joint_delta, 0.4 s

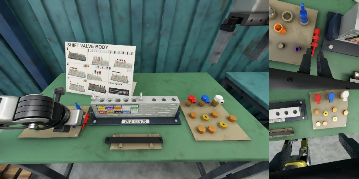R joints -20 122 48 105 -54 103 -142, 350 -307 333, 0 0 -100, 0 -100 0, 110. L joints 103 55 -119 133 -124 65 -101, 400 186 59, 42 -5 -90, -14 -99 -1, 14. Torso joints 438. Base. Head -8 40. Camera 124 -11 441, 76 -10 -64, -13 -99 0

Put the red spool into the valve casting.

L476495492492469491514500
